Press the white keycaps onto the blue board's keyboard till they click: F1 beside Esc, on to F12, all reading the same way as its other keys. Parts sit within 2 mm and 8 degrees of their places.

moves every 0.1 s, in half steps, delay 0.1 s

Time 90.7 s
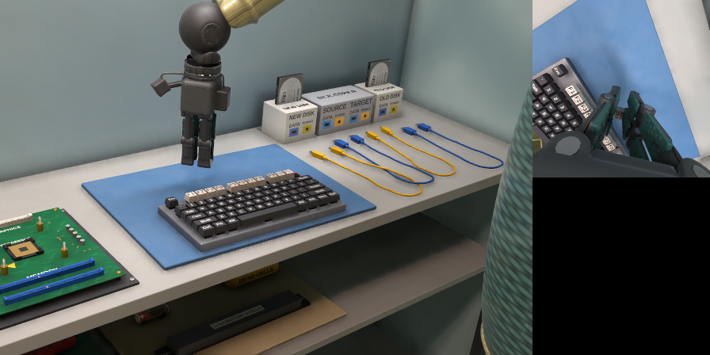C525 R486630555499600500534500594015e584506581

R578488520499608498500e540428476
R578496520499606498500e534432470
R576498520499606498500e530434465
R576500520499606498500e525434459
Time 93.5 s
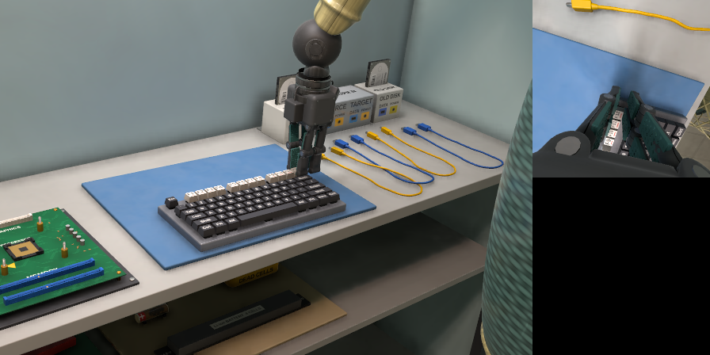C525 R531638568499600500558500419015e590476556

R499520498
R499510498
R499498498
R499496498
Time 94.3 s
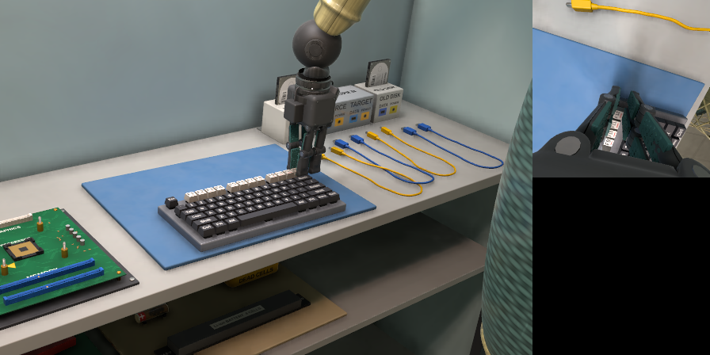C525 R531638568500600500558500419015e590476555

hold
hold
R499498498500500500510
R499500498500500500506
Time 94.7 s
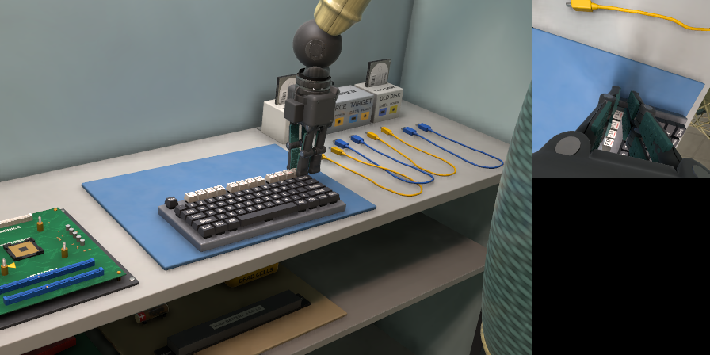C525 R531638568500600500558500419016e590476556

hold
R500500500
R500494500
R499482498
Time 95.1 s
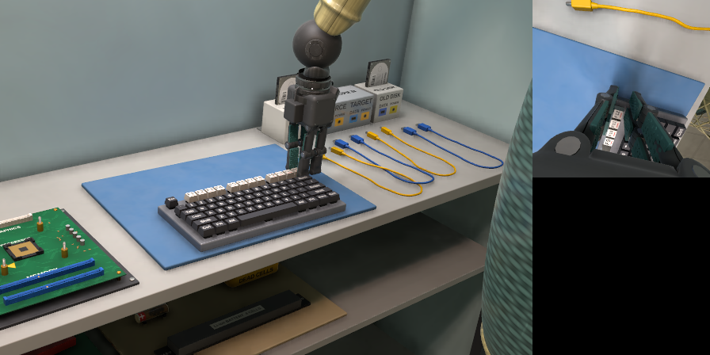C525 R531637568500600500558500419021e590475555

R495464493
R485438484
R476422477e538462475
R471416475e540462474
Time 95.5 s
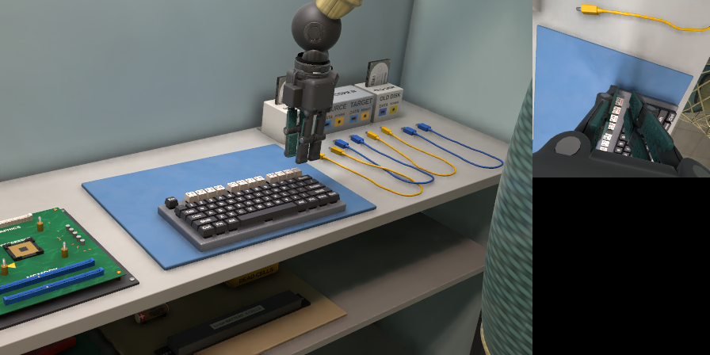C525 R527623564499600500558500419021e596469551

R474424478e532468477
R481446484e521478483
R488470490e512490491
Re506496498
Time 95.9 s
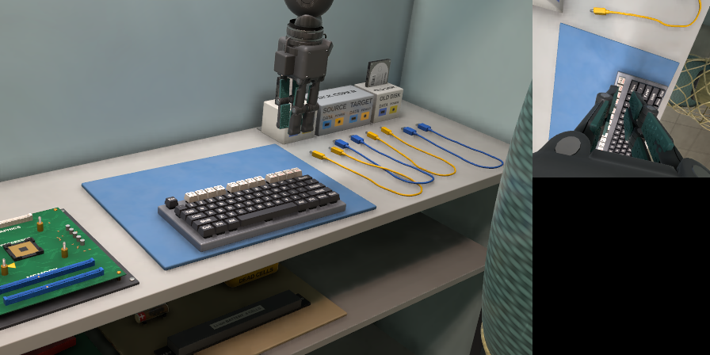C525 R524613561500600500558500419021e601464547

hold
R500500500
hold
hold
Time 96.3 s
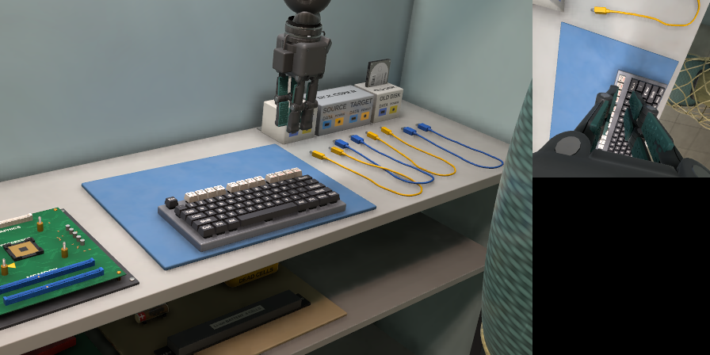C525 R523613561500600500558500419021e601464547

hold
hold
hold
hold
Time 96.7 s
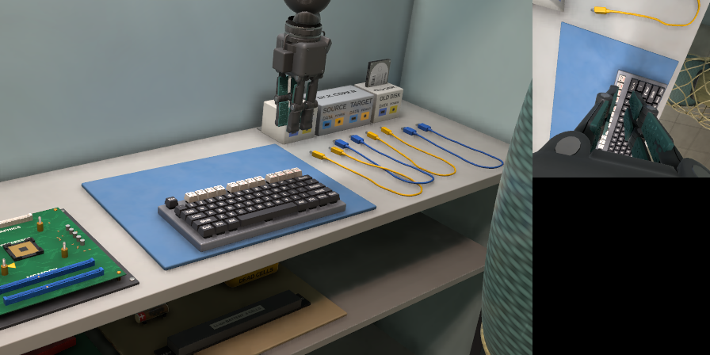C525 R523613561500600500558500419021e601464547

hold
hold
hold
hold
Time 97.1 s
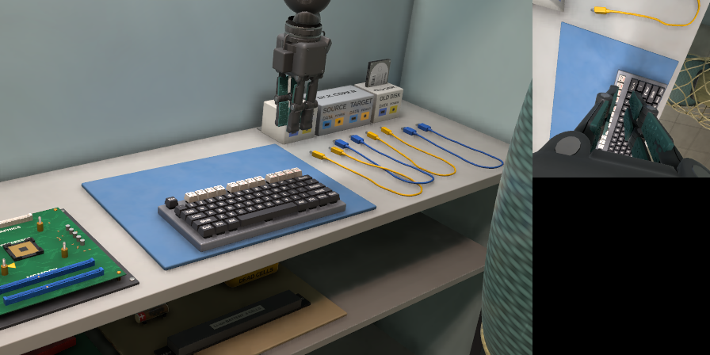C525 R523613561500600500558500419021e601464547

done
